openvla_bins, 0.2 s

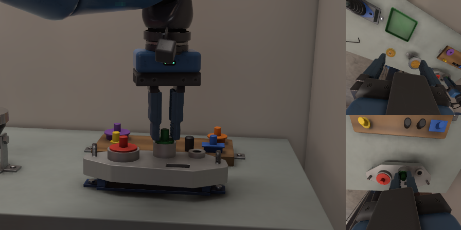R -12 24 819, -2 97 23, 98 -2 18, 20. L -424 -202 914, -3 97 23, 98 -2 18, 94. Camera 293, 3 -97 -23

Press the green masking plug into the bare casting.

128 128 128 128 128 128 71 128 128 128 128 128 128 255
